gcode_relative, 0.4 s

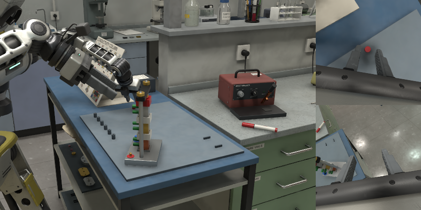R 459 -242 343, 77 13 -62, 17 -99 0, 58. L 403 495 60, 15 51 -85, 97 -26 1, 32. Base. Camera 627 -1059 607, -6 94 -34, 100 7 0

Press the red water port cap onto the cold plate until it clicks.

T2 G91 G1 X2.8 Y8.5 Z-24.6
